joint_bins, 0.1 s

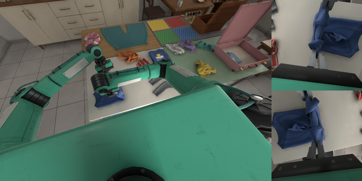R joints 58 10 -84 112 49 -113 95, 426 32 943, 21 -17 -96, -2 -99 17, 6. L joints 62 22 -71 88 79 -92 -118, 567 31 944, -20 -20 -96, -2 98 -20, 7. Torso joints 726. Base. Head -18 62. Camera 117 -19 1497, 44 -14 -88, -30 -95 0

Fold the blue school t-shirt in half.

136 122 120 121 136 134 133 14 126 134 130 130 130 129 124 14 127 128 128 128 128 128
